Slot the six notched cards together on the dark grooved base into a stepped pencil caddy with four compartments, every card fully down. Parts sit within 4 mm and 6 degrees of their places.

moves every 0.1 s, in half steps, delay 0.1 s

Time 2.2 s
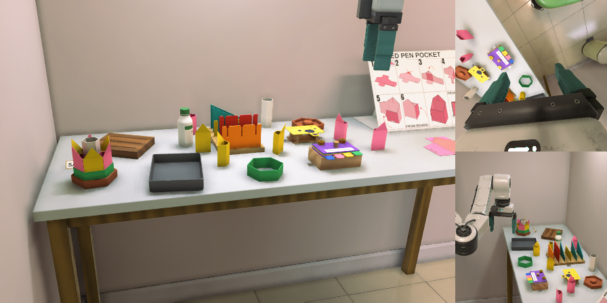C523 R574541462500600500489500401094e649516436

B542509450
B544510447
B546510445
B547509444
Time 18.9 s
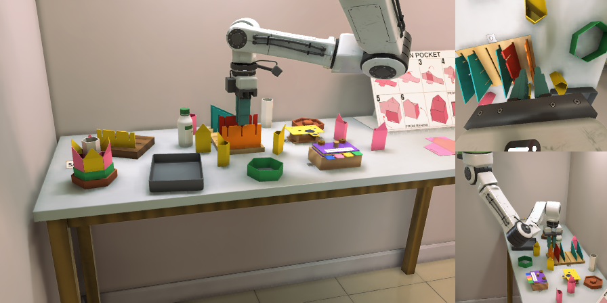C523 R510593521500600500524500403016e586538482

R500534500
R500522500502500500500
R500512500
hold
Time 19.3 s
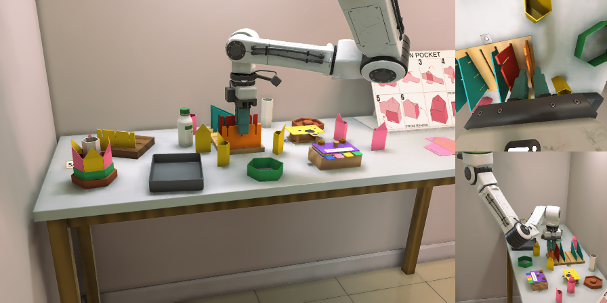C523 R510599521500600500525500403016e585540480

R500500500
R500498498500500500483
hold
hold
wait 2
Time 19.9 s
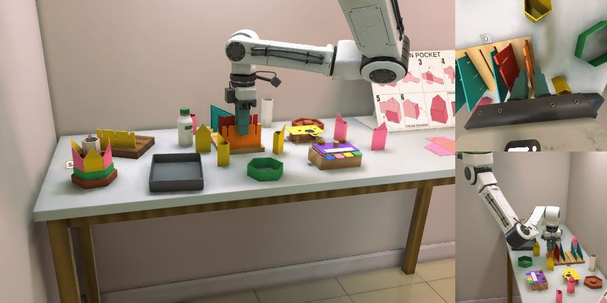C523 R510600521500600500525500403016e585541480

hold
hold
R500500500
R500498500
R500488500
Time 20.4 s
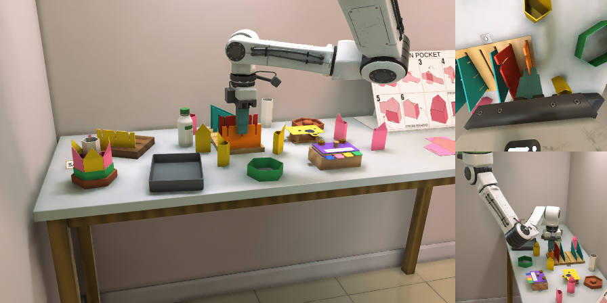C523 R510599521500600500525500403001e585541480

R500474500
R500448500
R500424500
R500402500
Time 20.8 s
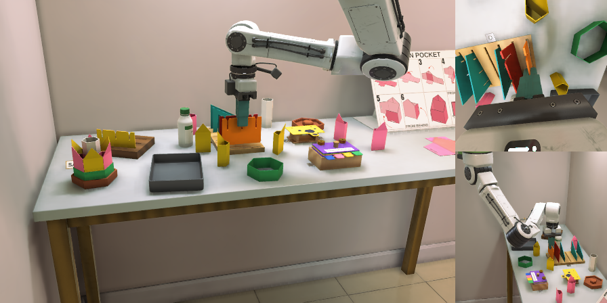C523 R510592521500600500525500403001e586539481

R496394500
R478394502498504500500
R456404501498508500500
R428428504500512500500
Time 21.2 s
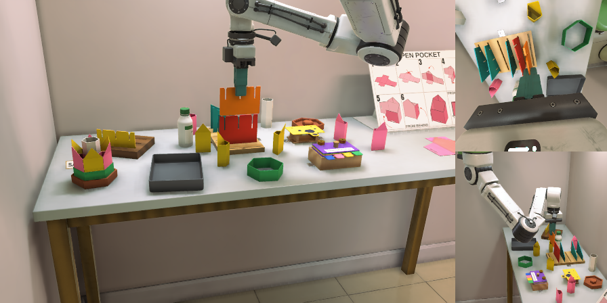C523 R507570521500600500523500403001e585532488

R406456505500516500500
R392480504500518500500
R388494503500518500500
R386500505500518500500
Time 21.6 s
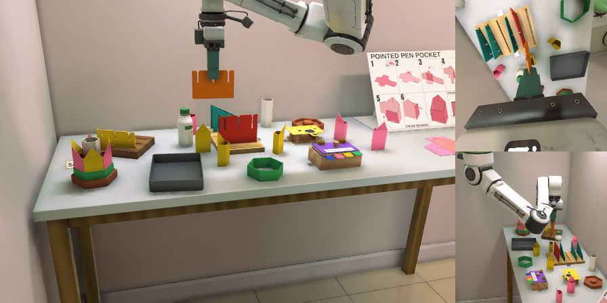C523 R487562522500600500512500401001e569529500

R386500505500518502500
R386500505502518502500
R388500507502518502500
R388500507502518500500e395486512
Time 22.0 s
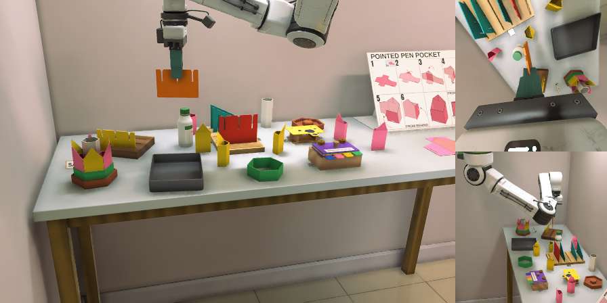C523 R464562523501600500499500400001e548526508

R388500505500518502500
R386504505500518502500
R390512506502518502500
R404538505502516500500
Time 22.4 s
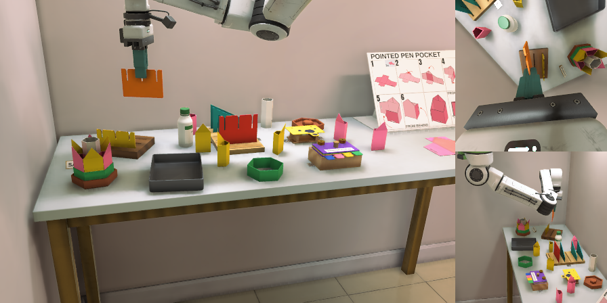C523 R440563524500600499486499401001e525522510

R424566504502512502500
R456590505502508502500
R482600503
R498590502
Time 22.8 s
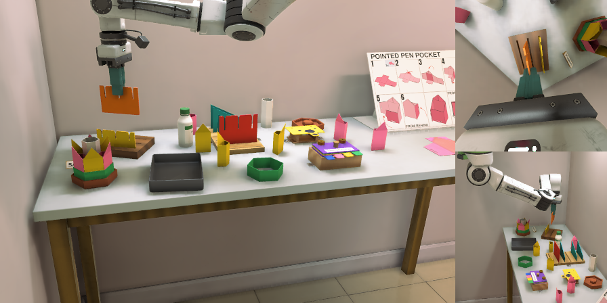C523 R426577525501600500478500403001e510522506

R502572502
R502548502
R500530502
R500514500
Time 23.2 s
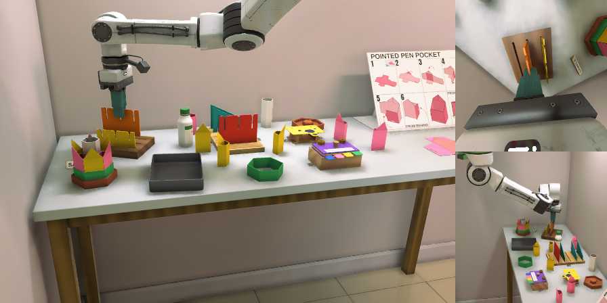C523 R426590525500600500478500402001e509527502

R502508500
R502502500
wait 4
R500498500
hold
hold
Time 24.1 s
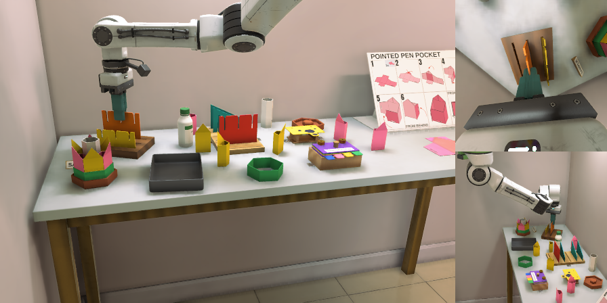C523 R426592525500600500478500402001e509528502

hold
R500502500
R500506500498500500500
R500510500e497508492
R500510500
R500512500
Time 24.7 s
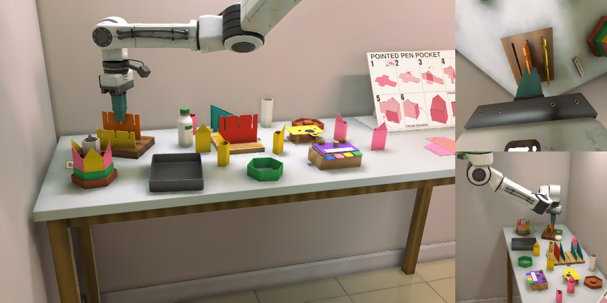C523 R426593525500600499478499402001e509529501

R500510502
R500510500
R500510500
R500512500
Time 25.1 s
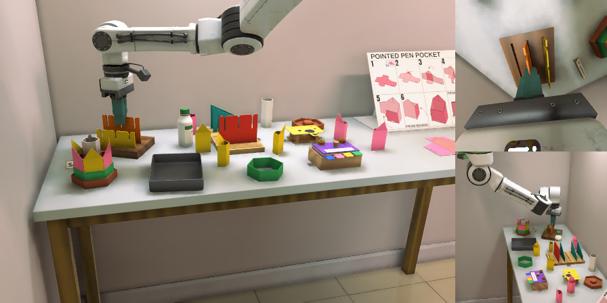C523 R426595525500600499478499402001e508529500

R500512500
R502512500
R502514500
hold
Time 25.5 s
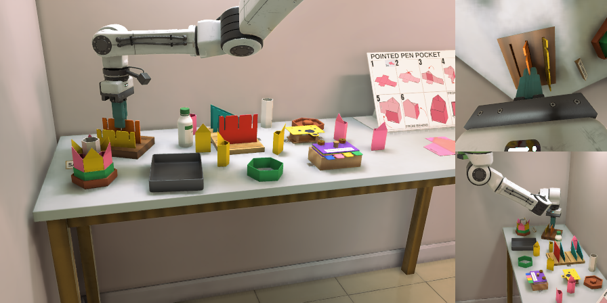C523 R426598525500600499478499402001e508530500

R500508500
hold
hold
R502504500
R502500500502500500515
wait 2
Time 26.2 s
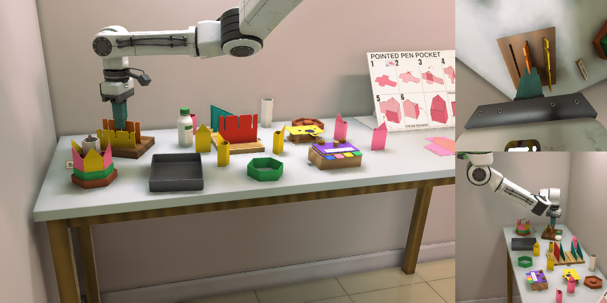C523 R426598525500600500478500402001e508530500

hold
hold
hold
R500496500
R500488500
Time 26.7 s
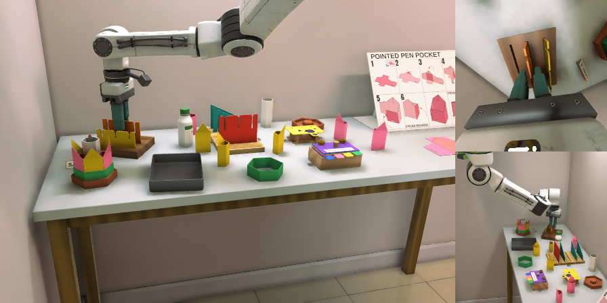C523 R426598525500600500478500402016e508531500

R500474500
R500448500
R502424500
R522410502500496500500
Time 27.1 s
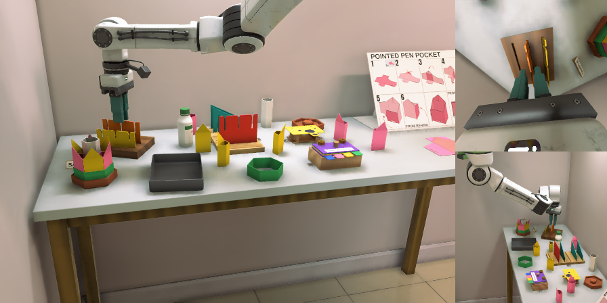C523 R426591525500600500478500402016e509529501

R546414502498492500500
R577440506500488500500e576502520
R599472506500484498500e593518511
R613492505498482498500
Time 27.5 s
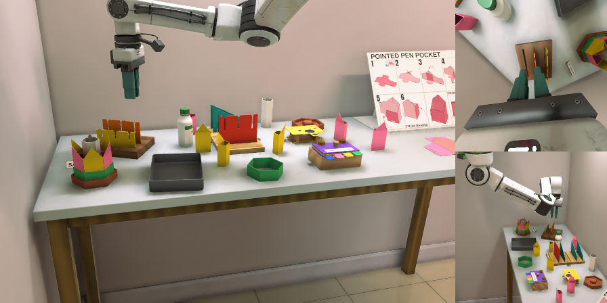C523 R438576526499600501484500401016e519525506

R615498505498480498500
R615502505500480500500
R615502507500480500500
R615502507498482498500
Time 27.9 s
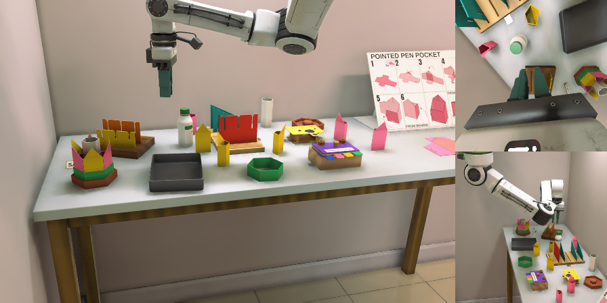C523 R458575527500600500496500400016e541530506

R615502505498482498500
R613502505500480500500
R613500507500480500500
R611504508500482498500
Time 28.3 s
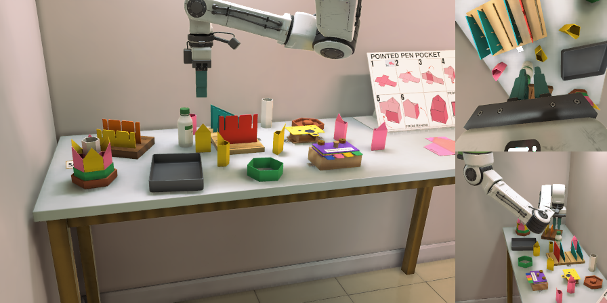C523 R485576529499600500512501401016e563531501

R607512506498484498500
R589530505498486498500e565508457
R564546503500488500500
R532546502
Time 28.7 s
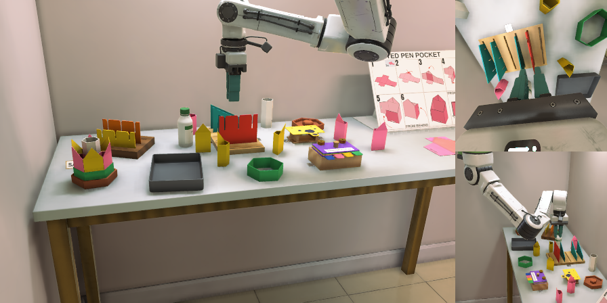C523 R505580530500600500523500403016e580531493

R514532501
R502518500
hold
hold
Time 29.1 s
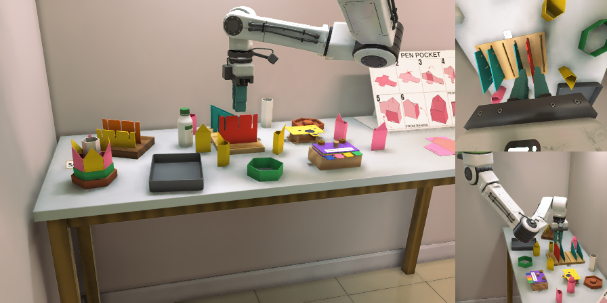C523 R508586530500600500524500403016e583534489

hold
R500508500
R500518500
R500530500
R500536500
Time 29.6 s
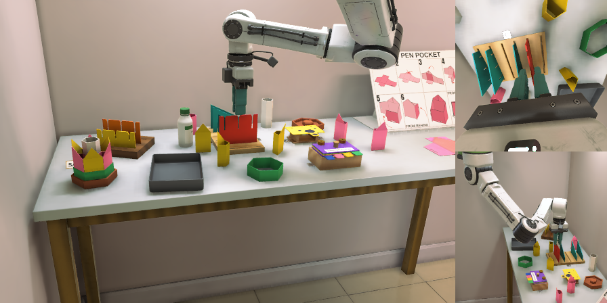C523 R508589530500600500524500403016e583534488

R500534498
R500524498
R500512500
hold
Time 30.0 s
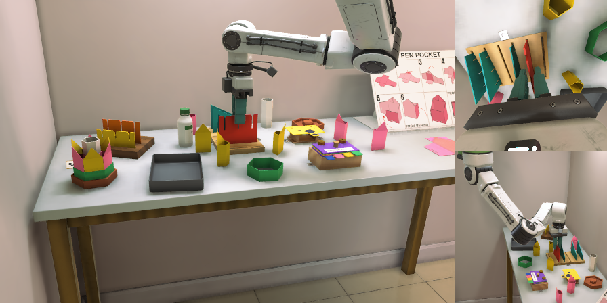C523 R508595530500600500524500403016e582537487

hold
R500498500500500498483
hold
R500500500500500500500
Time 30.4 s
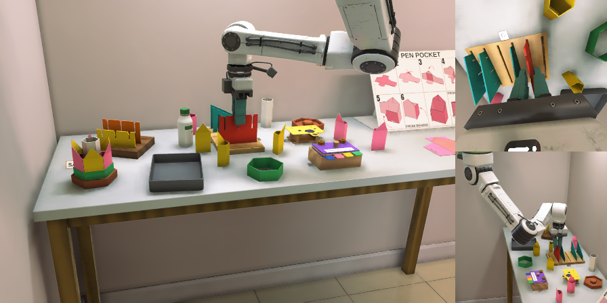C523 R508595530501600500524500403016e582537487

hold
hold
hold
R500496500
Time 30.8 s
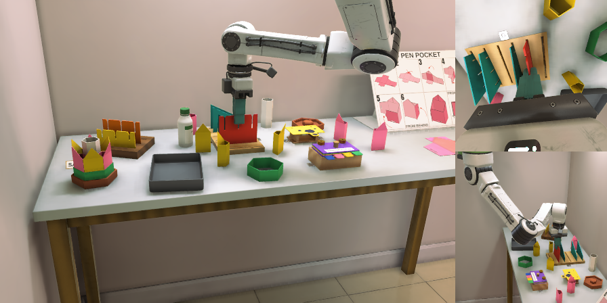C523 R508595530500600500524500403002e582537487

R500488500
R500474500
R500450500
R500426500
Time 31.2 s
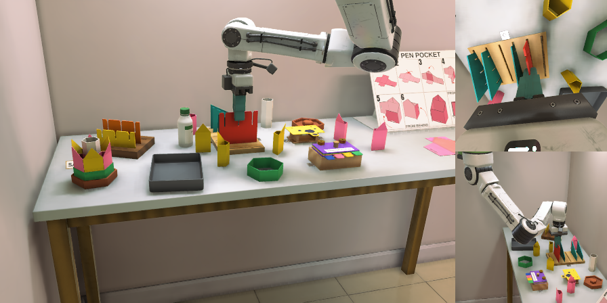C523 R508592530500600500524500403001e582536487

R500406500
R496396500
R482396501498504500500
R464402501498508500500
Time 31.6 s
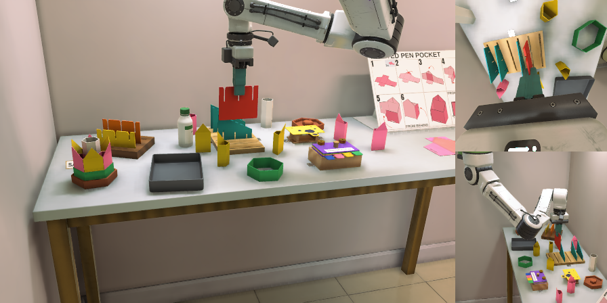C523 R507572530500600500524500403001e584529492

R434424503500510500500
R412450505500514500500
R396476504500518500500
R392492504500518500500
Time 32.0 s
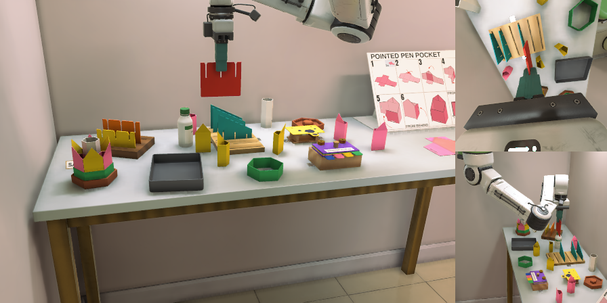C523 R493558531500600499515499401001e573522502

R390500504500518500500
R390500506500518500500
R390500504502518502500
R390500504502518502500e399492514
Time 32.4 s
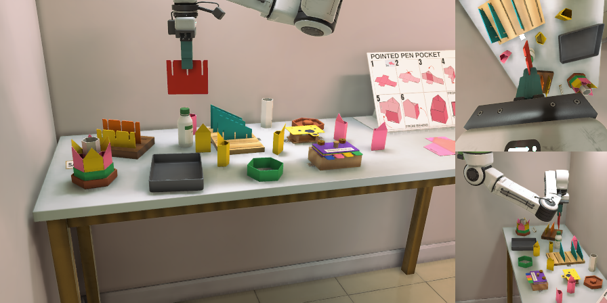C523 R470558532501600499502499400001e553519510

R390500504502520502500e396490508
R388500507500520500500e389498496
R390504506500518500500e387504487
R396516504502518500500
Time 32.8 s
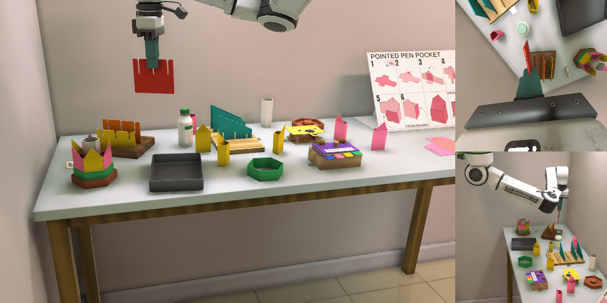C523 R446558533501600499488499401001e530517512

R410542503502514502500
R430568505502512502500
R460592503
R486598503
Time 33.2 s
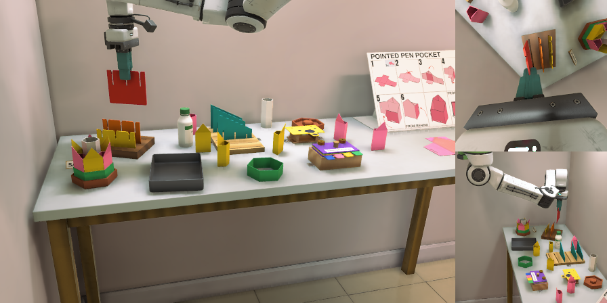C523 R429568533501600499479499402001e511518508

R500586502
R502566502
R502544500
R502530500
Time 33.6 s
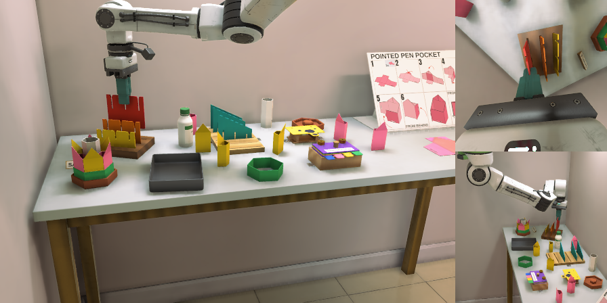C523 R428584534500600500478500402001e509523505

R500516500
hold
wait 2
R502502500
R502506500500502500500
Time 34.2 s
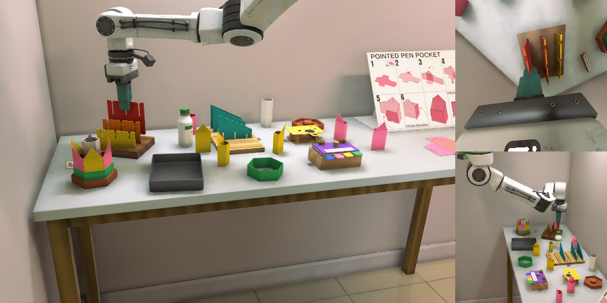C523 R428587534500600500479500402001e509525504

R502510500
R500512500
R500512500
R500510500
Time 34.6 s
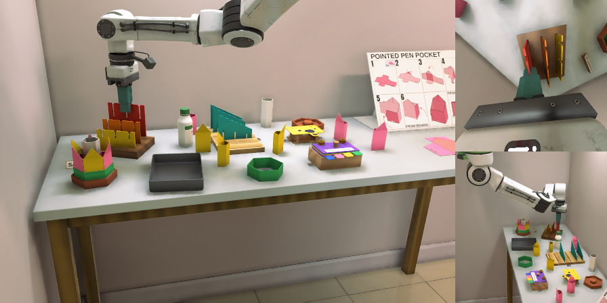C523 R428589534500600500478500403001e509526503

R500510500
R500510500
R500510500
R500510500
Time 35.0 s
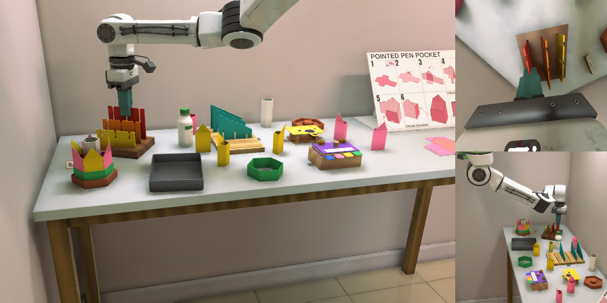C523 R428592534500600500478500403001e508526503

R502512500e497510492
R502512500
R502510500
R500506500
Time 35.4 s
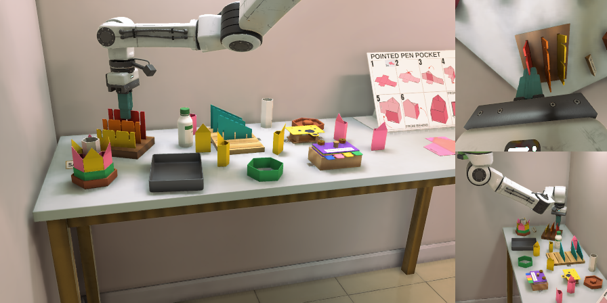C523 R428594534500600500478500402001e508528501

hold
hold
R502504500
R502502500500500500515
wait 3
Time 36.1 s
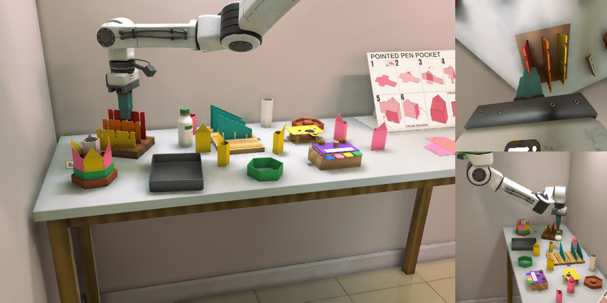C523 R428594534500600500478500402001e508528501

hold
R500498500
R500496500
R500486500
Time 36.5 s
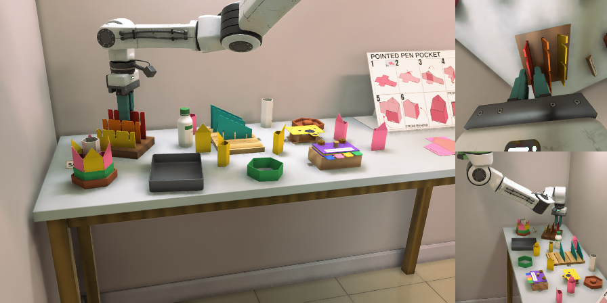C523 R428594534500600500478500402016e508528501

R500472500
R504446500
R514426499500498500500
R542422503500492500500
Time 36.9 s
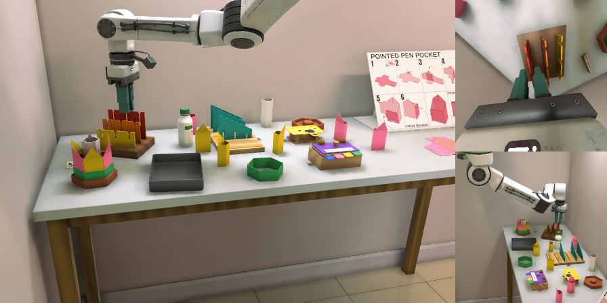C523 R429587534500600500478500402016e509526503

R575436506500486500500
R601464506500482500500
R613488505500480498500e605524504
R617500505498478498500e604528494
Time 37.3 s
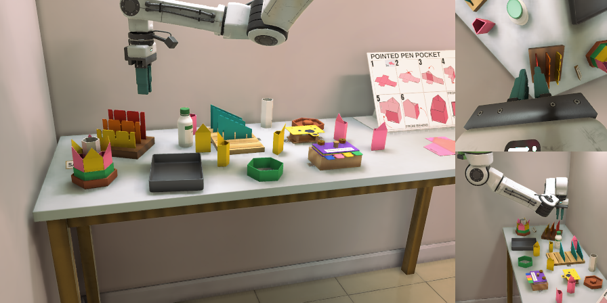C523 R445576535499600501488501401016e524525508

R617500505498478500500
R617502505498478500500
R617502505500478498500
R617502505500478498500
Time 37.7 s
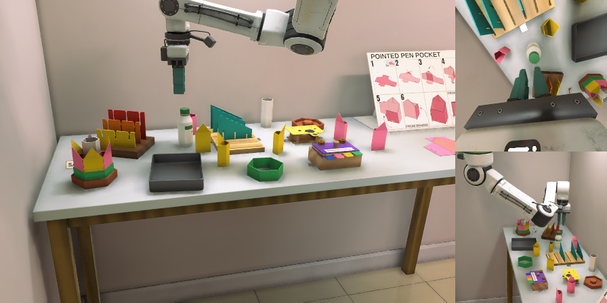C523 R469576536499600500504500400016e546530506

R615502505500478498500
R611512506498480500500
R601526506498482500500
R577548504500486498500
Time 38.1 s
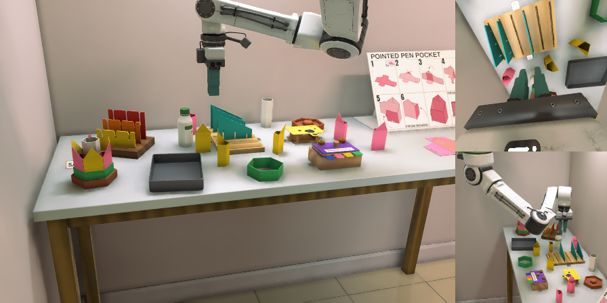C523 R493577537499600500519500402016e567531500

R548562502500490498500
R522556500
R508538501
R500518500
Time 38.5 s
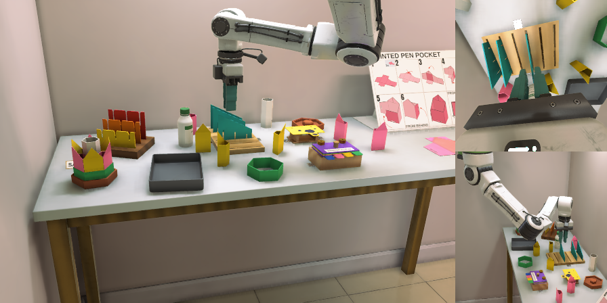C523 R501588537500600500525500403016e575534494

R500506500
hold
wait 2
R500506500
R500514500
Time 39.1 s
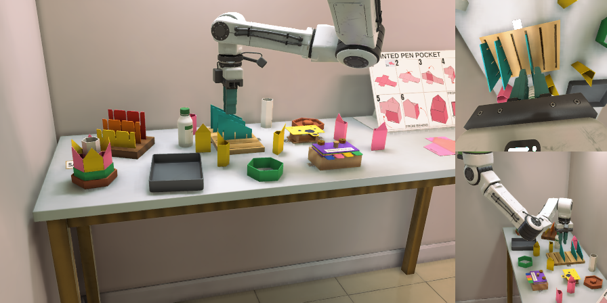C523 R502590537500600500524500403016e575535493

R500524500
R500528500
R500526500
R502518500
